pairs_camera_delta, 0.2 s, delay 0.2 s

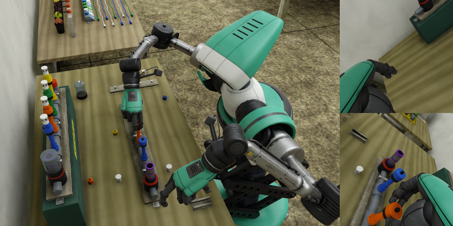R -121 40 1238, -1 77 64, 10 63 -77, 23, tips 15 26 124, 24 63 126, 5 64 125, -10 43 56, -22 42 51. L 43 215 853, 1 75 67, 96 -18 19, 96, tips 15 12 123, 24 -105 124, 6 -106 125, -10 -40 66, -21 -39 59. Base. Camera 1001, -1 -75 -67

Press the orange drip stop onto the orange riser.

R: position x=-1 y=-11 z=-9 rotation rx=+0.0 ry=-0.1 rz=-0.1 grip=+6 thumb thumb_x=+0 thumb_y=-4 thumb_z=+0 index index_x=+0 index_y=+6 index_z=+0 middle middle_x=+0 middle_y=+5 middle_z=+0 ring ring_x=+0 ring_y=+0 ring_z=+0 little little_x=+0 little_y=+0 little_z=+0 | L: position x=+0 y=+0 z=+0 thumb thumb_x=+0 thumb_y=+0 thumb_z=+0 index index_x=-1 index_y=+0 index_z=+0 middle middle_x=+0 middle_y=+0 middle_z=+0 ring ring_x=+0 ring_y=+0 ring_z=+0 little little_x=+0 little_y=+0 little_z=+0 | base forward=+0 left=+0 turn_left=+0.0
